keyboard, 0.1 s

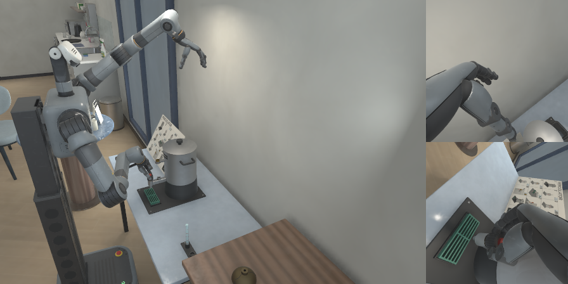R -340 954 1380, 45 89 -2, -31 18 93, 27, tips 17 25 123, 26 69 124, 6 67 124, -13 41 58. L -91 336 1439, 0 100 0, -93 0 -38, 96, tips 17 13 122, 29 -106 123, 6 -107 125, -18 -107 121. Base. Camera 1115, 1 46 89, 100 -2 0

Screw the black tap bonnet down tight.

R> w1 e8 x15 thumb -1 -1 0 index 0 1 0
